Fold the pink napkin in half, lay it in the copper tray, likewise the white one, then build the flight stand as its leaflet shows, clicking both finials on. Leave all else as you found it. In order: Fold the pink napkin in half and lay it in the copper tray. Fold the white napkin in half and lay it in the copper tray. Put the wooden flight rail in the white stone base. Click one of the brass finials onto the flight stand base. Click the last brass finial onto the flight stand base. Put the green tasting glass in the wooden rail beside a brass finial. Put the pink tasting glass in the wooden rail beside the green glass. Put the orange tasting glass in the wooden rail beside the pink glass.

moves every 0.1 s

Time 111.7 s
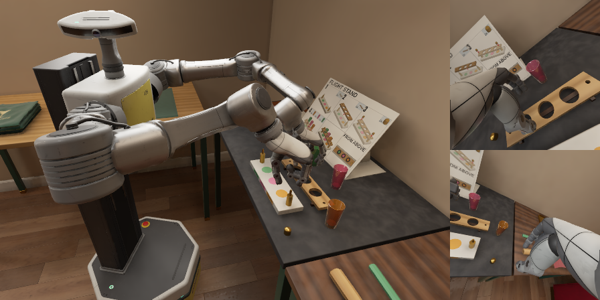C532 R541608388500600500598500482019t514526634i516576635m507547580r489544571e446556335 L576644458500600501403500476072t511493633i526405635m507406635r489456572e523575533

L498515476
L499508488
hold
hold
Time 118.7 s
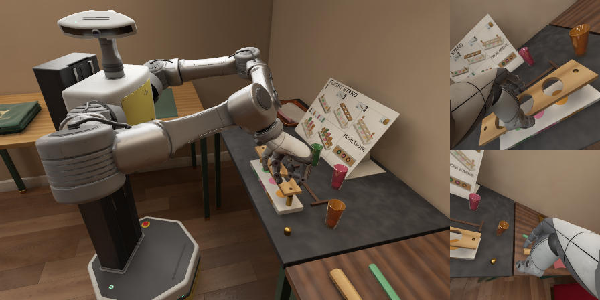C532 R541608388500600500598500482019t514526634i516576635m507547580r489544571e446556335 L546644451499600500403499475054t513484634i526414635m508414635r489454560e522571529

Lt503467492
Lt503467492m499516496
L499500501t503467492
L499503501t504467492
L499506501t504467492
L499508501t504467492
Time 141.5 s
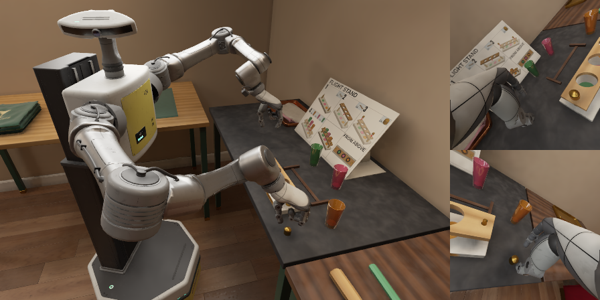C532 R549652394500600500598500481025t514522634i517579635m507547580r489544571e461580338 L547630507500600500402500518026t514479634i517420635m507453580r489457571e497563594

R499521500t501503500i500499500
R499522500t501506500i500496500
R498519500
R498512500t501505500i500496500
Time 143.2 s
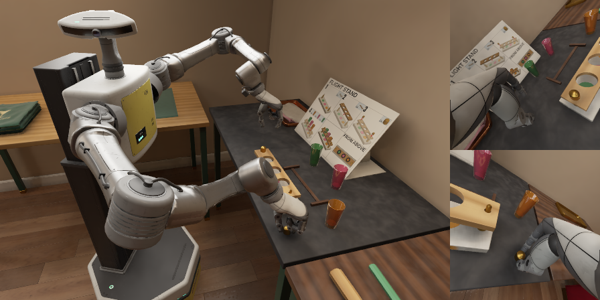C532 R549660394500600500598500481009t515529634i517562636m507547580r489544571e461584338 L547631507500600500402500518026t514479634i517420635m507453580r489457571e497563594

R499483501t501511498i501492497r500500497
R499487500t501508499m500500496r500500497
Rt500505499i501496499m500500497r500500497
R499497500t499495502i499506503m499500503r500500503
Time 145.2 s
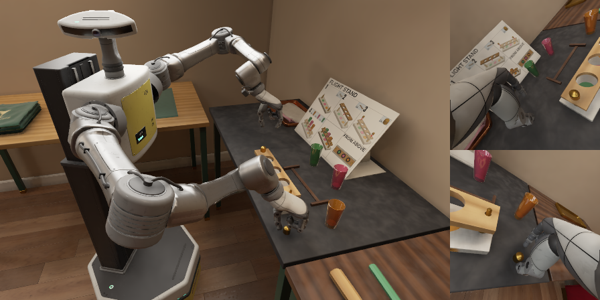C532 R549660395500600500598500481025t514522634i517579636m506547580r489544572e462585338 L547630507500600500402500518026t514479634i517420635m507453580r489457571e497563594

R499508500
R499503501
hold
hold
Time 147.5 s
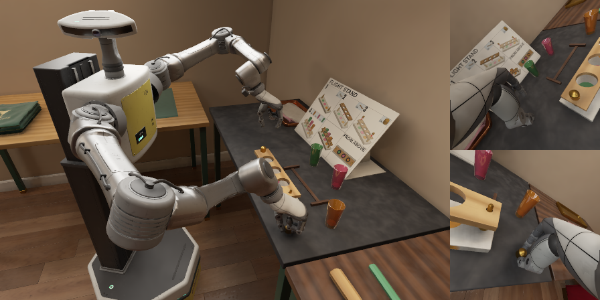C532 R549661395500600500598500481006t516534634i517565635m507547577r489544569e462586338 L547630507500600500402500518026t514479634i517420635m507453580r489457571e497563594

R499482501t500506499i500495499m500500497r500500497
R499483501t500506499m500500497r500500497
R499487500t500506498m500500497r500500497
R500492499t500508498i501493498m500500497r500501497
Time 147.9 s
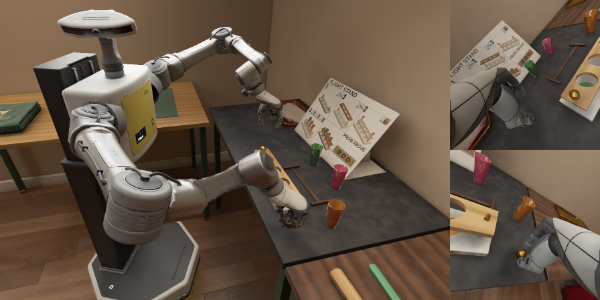C532 R549655395500600500598500481007t516533634i517566635m507547573r489544565e461582338 L547630507500600500402500518026t514479634i517420635m507453580r489457571e497563594

hold
R499499500t500508498m500500497r500501498
Rt500508498r500501498
Rt500508498i501492498m500501498
Rt500508498r500501499
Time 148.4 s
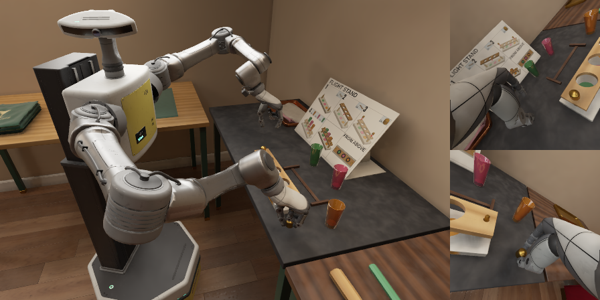C532 R549655395500600500598500481007t516534634i517566635m507548570r489546562e461582338 L547630507500600500402500518026t514479634i517420635m507453580r489457571e497563594

R500495503t500508498m500501499
R500488507t500508498
R502479515501500501500t500508498
R504470526502500501500t500508498
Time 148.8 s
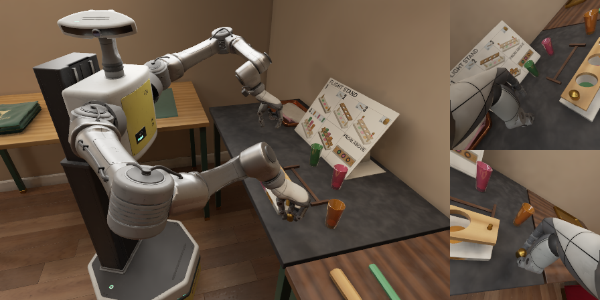C532 R550649399500600501598501481007t516534634i517566635m507548569r489546561e462580339 L547630507500600500402500518026t514479634i517420635m507453580r489457571e497563594

R506467536503500501500t500509498e520483517
R508470544503500501500t499508498e525484522
R508479542502500501500t499508498e526490524
R506490535501500501500t499508498e522498520
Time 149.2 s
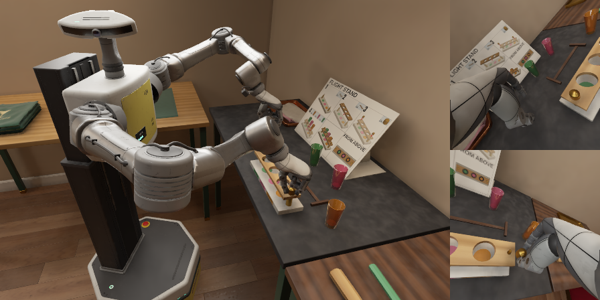C532 R553639416498600505598503481007t516534634i517566635m507548569r489546561e471574347 L547631507500600500402500518026t514479634i517420635m507453580r489457571e497563594

R503497522501500500500t500509497i502491497m500500499r500500499e514501513
R500499510t499508498i501493498
R499500502t499508498
R499499500t500508498
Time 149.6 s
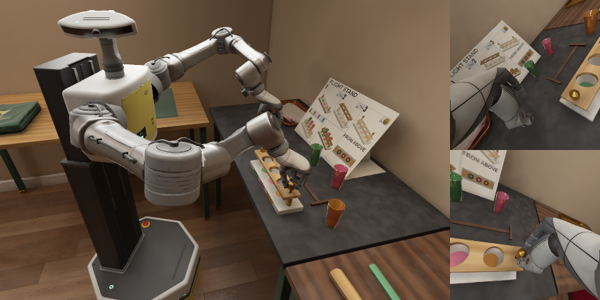C532 R554639420498600505598503481007t516533634i517566635m507548568r489546561e475574351 L547630507500600500402500518026t514479634i517420635m507453580r489457571e497563594

Rt499508498m500500501
Rt499508498
Rt499508498
Rt499508498
R499500499t499508498
R499501499t499508498
R499503499t499508498
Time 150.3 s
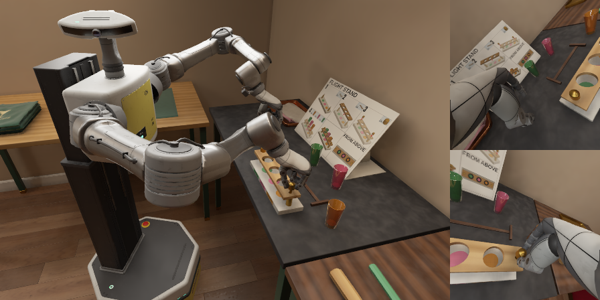C532 R554639420498600505598503481007t516533634i517566635m507548569r489546561e475574351 L547630507500600500402500518026t514479634i517420635m507453580r489457571e497563594

R498504499t499508498
R498506499t499508498
R499506499t499508498
R499506500t499508498
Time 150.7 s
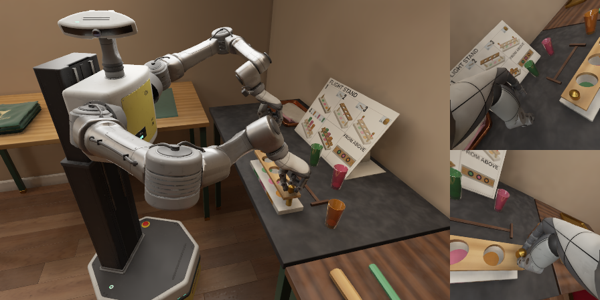C532 R554642420498600505598503481007t516533634i517566635m507548569r489546560e475576351 L547630507500600500402500518026t514479634i517420635m507453580r489457571e497563594

R499506500t499508498
R499505500t499508498
R499504500t498508498
Rt499510498i502491498
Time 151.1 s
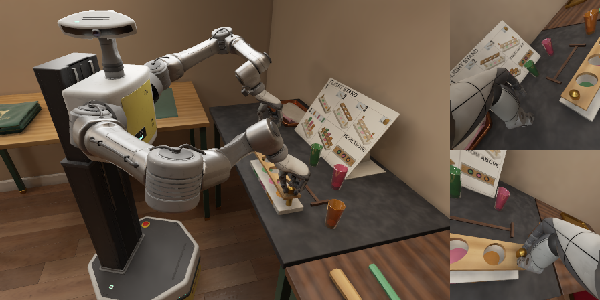C532 R554644420498600505598503481007t516533634i517565635m507548569r489546560e475577351 L547630507500600500402500518026t514479634i517420635m507453580r489457571e497563594

Rt499512497i502490497m500500499
Rt499513496i502488496
Rt499515495i502487495
Rt500517495i502486495
Rt499518495i502485495
Rt499518494r500501500
R498500500t500518494
R499499500t500518494
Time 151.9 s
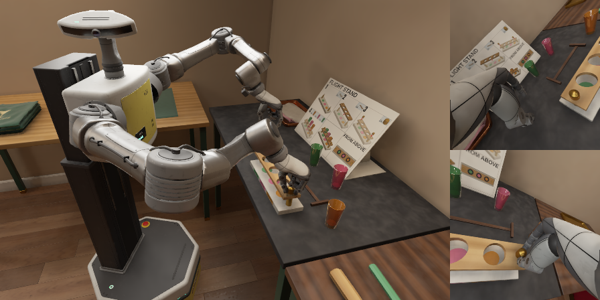C532 R554644420498600505598503481006t516534634i517565635m507548568r489547560e475577350 L547631507500600500402500518026t514479634i517420635m507453580r489457571e497563594

R499498501t500517495
Rt500517495
R499497501t499517495
Rt499517495
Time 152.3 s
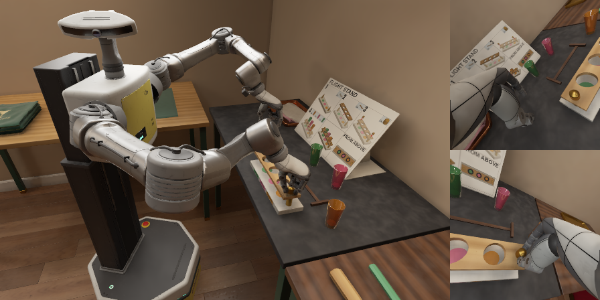C532 R554644420498600505598503481006t516534634i517565635m507548568r489547560e475577350 L547630507500600500402500518026t514479634i517420635m507453580r489457571e497563594

Rt499517494
Rt499517494
R499498500t499509498i501492498 L502497498i500499500
Rt500500501i500499500 L508494496
Rt500499500i500501500 L518491491t500503500i500496500
R499499500t500499500 L530490485
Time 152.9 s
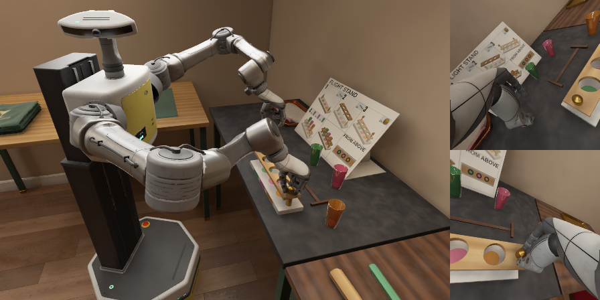C532 R554643420498600505598503481009t516533635i517567636m507548568r489547560e475577350 L551629505500600500402500518027t514479634i517419635m507453580r489457571e498563592

R499497500i500500499 L541492480t499504500i499496500
R499493500t500499499i500501499 L546496477500501500500t499506500i500495500
R498485497t500495499i500505499m500500501r500499501 L548500476t500503500i500497500
R495477493t499492499i500509500m500499505r500498505 L549503477500501499500t499505500i500495500
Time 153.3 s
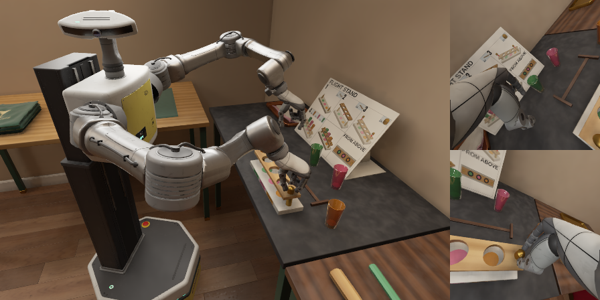C532 R554641419498600505598503481011t515531634i517568635m507548568r489547561e475575350 L570627497499600500402499519036t513485634i516413635m507453580r489457571e508565580

R490471483499500500500t498490500i499511501r500499506 L548506477t500502500i500498500
R485471472498499499500m499498508r500499506e477480484 L546510477t499505500i500496500
R481477463497498499500t500497500m499500507r500499505e470482479 L540513480499501498500t499504500i500496500
R479487459497499499500t500499500i500501500m500500506r500498504 L531513485
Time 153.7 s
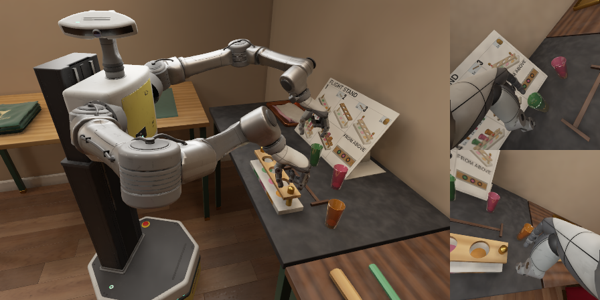C532 R549630409500600503598501482025t514522634i516579636m507546576r489545568e465568343 L589631488498600500402498520042t512489634i516409635m507453580r489457571e516571565

R481496463498499500500r500499503 L520510491
R486503473498499500500m500500502 L509507495
R492505484r500500501
R496503494
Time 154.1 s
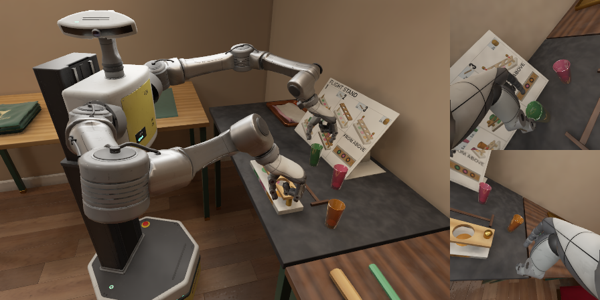C532 R543630397500600500599500483025t514521634i516579636m507547580r489544571e455568336 L594634485500600500402500520044t512490634i516407635m507453580r489457571e518574561

R498501499
hold
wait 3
L499499501
R499499502 L499499502
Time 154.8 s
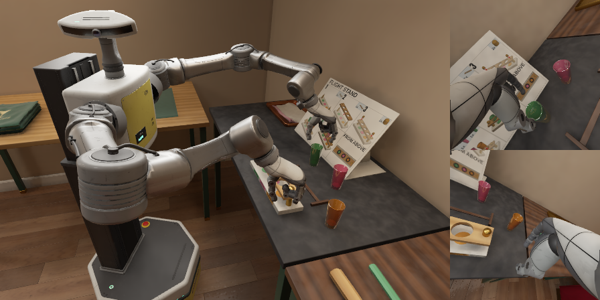C532 R543631396500600500599500483025t514521634i516579636m507547580r489544571e455568336 L594634485500600500402500520044t512490634i516407635m507453580r489457571e518574561

hold
hold
hold
L499503500
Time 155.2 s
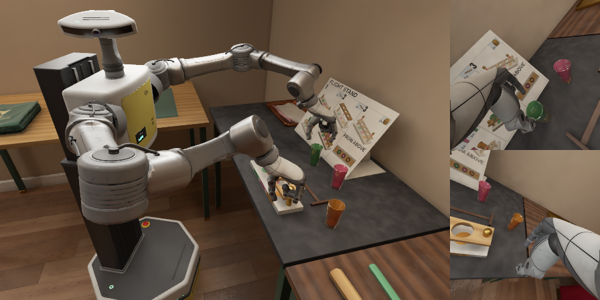C532 R543631396500600500599500483025t514521634i516579636m507547580r489544571e455568336 L594634485500600500402500520044t512490634i516407635m507453580r489457571e518574561

L498509501
L498517501
L499522501i500503500
L499523501t501497500i500506500
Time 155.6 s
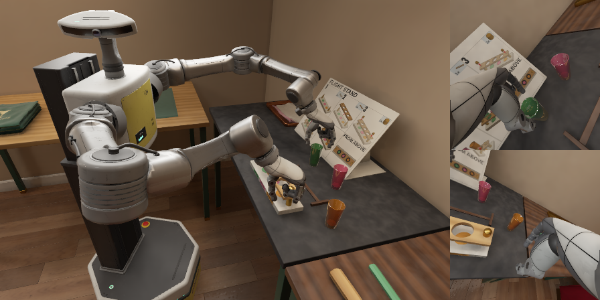C532 R543631396500600500599500483025t514521634i516579636m507547580r489544571e455568336 L594642485500600500402500520044t512491634i516409635m507453580r489457571e518577561

L499519501
L499512501i500506500
L499506501t500497500i500505500
Li500505500
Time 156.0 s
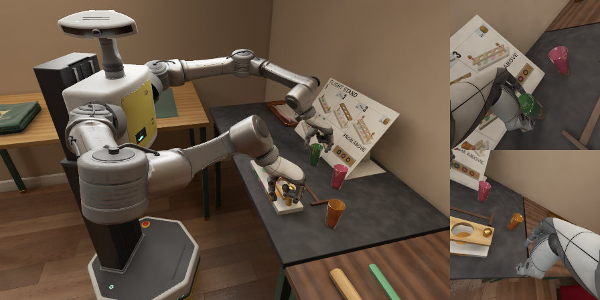C532 R543631396500600500599500483025t514521634i516579636m507547580r489544571e455568336 L594646485500600500402500520037t512488634i516415635m507453580r489457571e519580561

L498499500t500498500i500505500
Lt500498500i500504500
Lt500498500i500504500
Lt501497500i500504500
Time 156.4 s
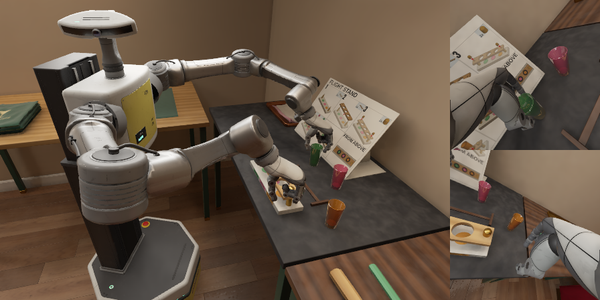C532 R543631396500600500599500483025t514521634i516579636m507547580r489544571e455568336 L594646485500600500402500520032t513485634i516421635m507453580r489457571e519580561

Lt501496500i500504500
Lt501496500i500504500
Lt501495500i500504500
Lt500497500i500502500
Lt500492499i501507498m500500498r500499498
L499497501t501487498i502513497m500500496r500500497
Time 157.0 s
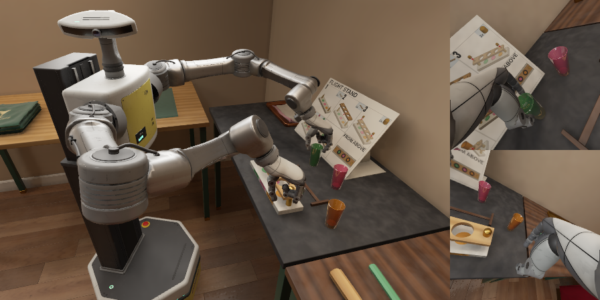C532 R543631396500600500599500483025t514521634i516579636m507547580r489544571e455568336 L594646485500600500402500520028t513482634i516424636m507453580r489457571e519580561

L499493501t501486498i502514497r500500497
L499487500t501485498i501514497m500500497r500500497
L499482500t501485498i501514497m500500497r500500497
L499482500t501485498m500500497r500500497
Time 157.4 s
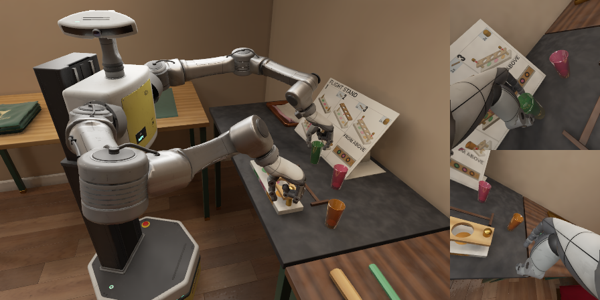C532 R543631396500600500599500483025t514521634i516579636m507547580r489544571e455568336 L594643485500600500402500520026t513481634i517425635m507453575r489457567e518578561

L499486501t501485498m500500497r500500497
L499492501t501485498m500500497r500499497
Lt501485498m500500497r500499497
Lt501485498m500500497
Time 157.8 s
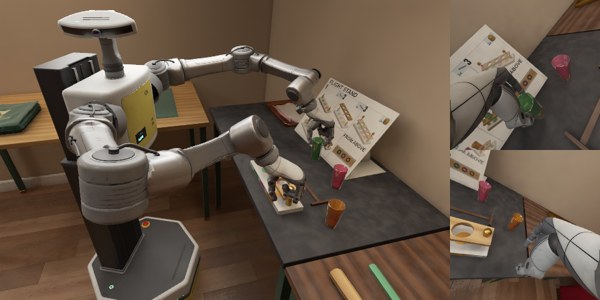C532 R543631396500600500599500483025t514521634i516579636m507547580r489544571e455568336 L594639485500600500402500520026t513481634i516425635m507453571r489456563e518576561

Lt501485497m500499497r500499498
L497498500t501485497
L492494498t501485497r500499499
L484489496t501486498r500498499
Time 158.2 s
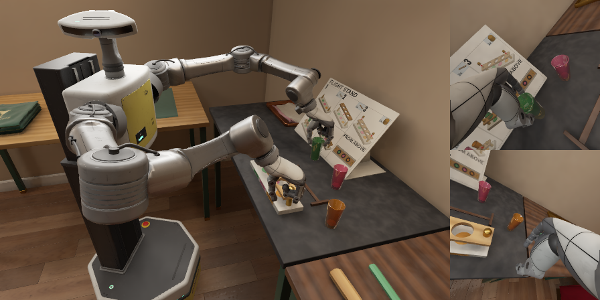C532 R543631396500600500599500483025t514521634i516579636m507547580r489544571e455568336 L593638485500600500402500520026t513480634i516425635m507452568r489455561e518576562

L470483492t501486498
L459478488t501486498
L451476485t501486498
L446478483t500486498e496478499
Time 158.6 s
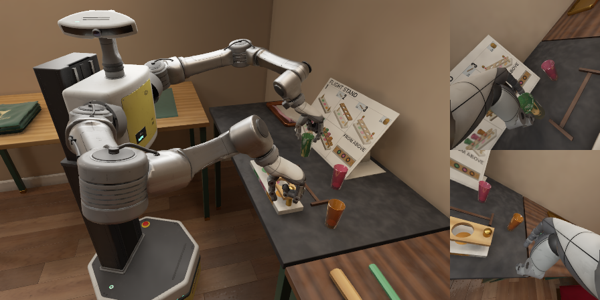C532 R543631396500600500599500483025t514521634i516579636m507547580r489544571e455568336 L579631480501600499402501520027t513481634i516425635m507452568r489453560e516569565

L444481483t500486498
L444484482t500485498
L444489482t500485498
L446494483t500485497
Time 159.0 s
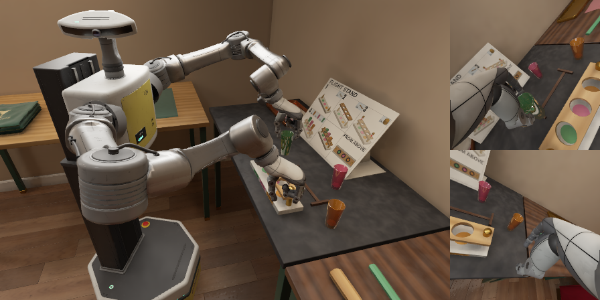C532 R543631396500600500599500483025t514521634i516579636m507547580r489544571e455568336 L559625474501600499402501520027t513481634i516425635m507452568r489453560e514561564

L456499487t500485497
L468503490t500485497
L482503495t500486498
L492502498t500486498
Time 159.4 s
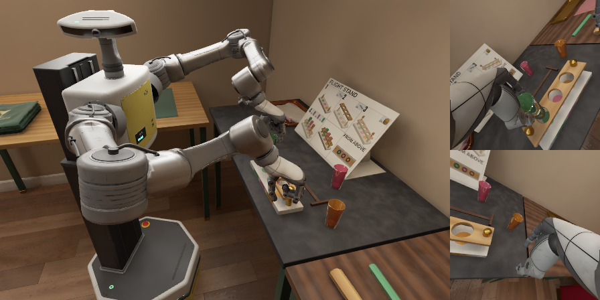C532 R543631396500600500599500483025t514521634i516579636m507547580r489544571e455568336 L542625468501600500402501520026t513481634i516425635m507452568r489453560e515559560

Lt500486498
Lt500485498
Lt500485498
Lt500485497
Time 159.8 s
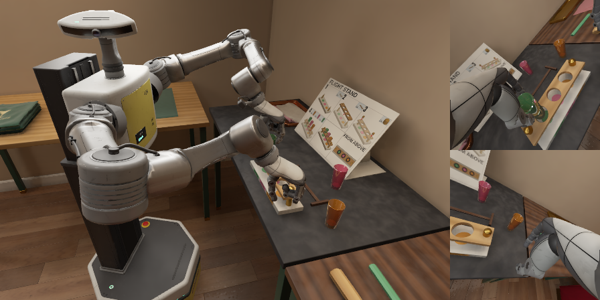C532 R543631396500600500599500483025t514521634i516579636m507547580r489544571e455568336 L542626468500600500402500520027t513481634i516425635m507452568r489453560e515559560

Lt500485497
Lt500485497
L499500501t500486498
L498503501t500486498
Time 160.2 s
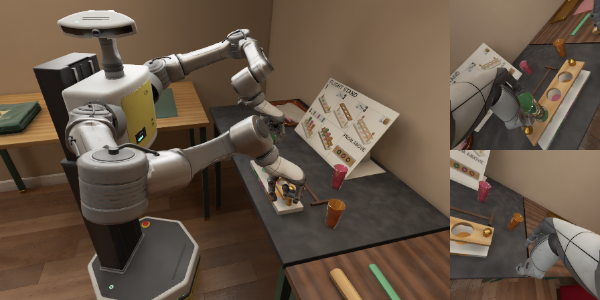C532 R543631396500600500599500483025t514521634i516579636m507547580r489544571e455568336 L542626468500600500402500520026t513481634i516425635m507452568r489453560e515560560

L498507501t500486498
L499512501t500485498
L499517501t500485498
L499520501t500485497
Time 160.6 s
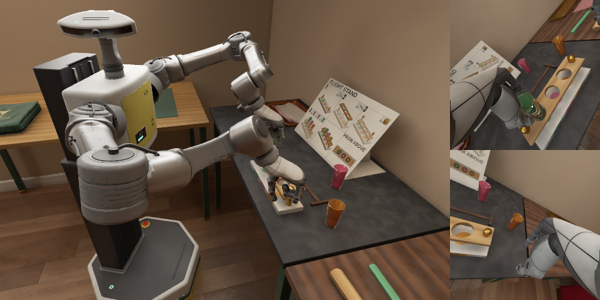C532 R543631396500600500599500483025t514521634i516579636m507547580r489544571e455568336 L542631468500600500402500520027t513481634i516425635m507452568r489453560e516562559

L499521501t500485497
L499519501t500485497
L499516501t500486498
L499511500t499486498
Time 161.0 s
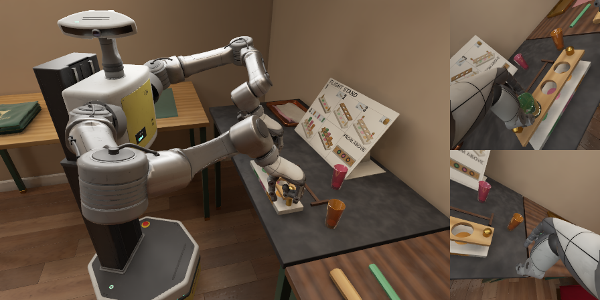C532 R543631396500600500599500483025t514521634i516579636m507547580r489544571e455568336 L542639468500600500402500520026t513481634i516425635m507452568r489453560e517567559

L499506500t500489498i502511497
Lt500496499i501504499
L498500501t500500499i500499500
L499500501t500501500
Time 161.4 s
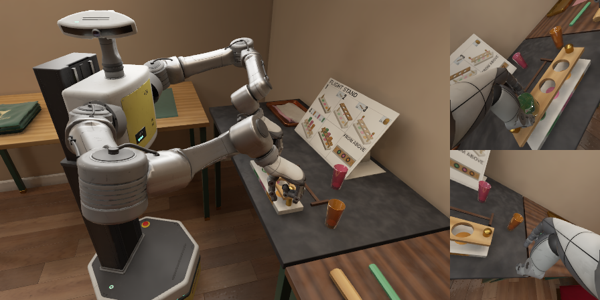C532 R543631396500600500599500483025t514521634i516579636m507547580r489544571e455568336 L542641468500600500402500520028t513482634i517424635m507452568r489453560e518568558

L499500501i500499500
Lt500501500i500499500
Lt500502500i500497500
Lt499505500i500492500m500501504r500501503
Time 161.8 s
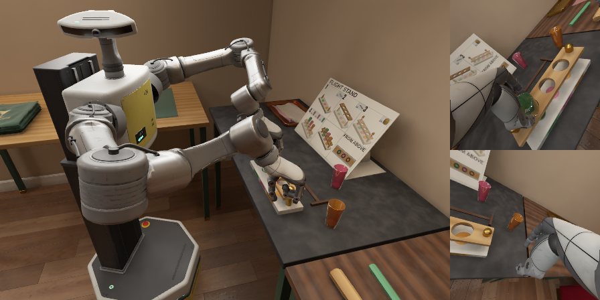C532 R543631396500600500599500483025t514521634i516579636m507547580r489544571e455568336 L542641468500600500402500520031t513484634i516421635m507452568r489453560e518568558

Lt499508500i500488500m500501507r500503506
Lt499509500i500488500m500502508r500503507
Lt499505500m500500507r500502507
Lt500501500m500500505r500501505
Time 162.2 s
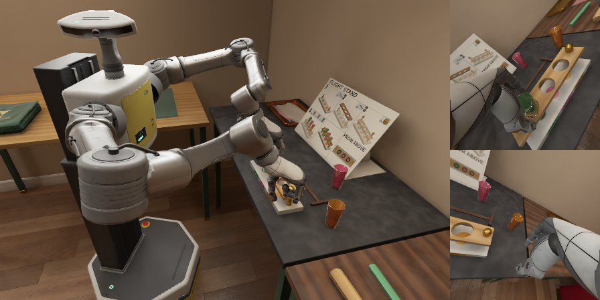C532 R543631396500600500599500483025t514521634i516579636m507547580r489544571e455568336 L542641468500600500402500520046t512492634i516408635m507453577r489456569e518568558

hold
R503497504 L499497501i500499500m500500502r500500502
R508494508 L499494501
R518491517t500498500i500502500 L500487505
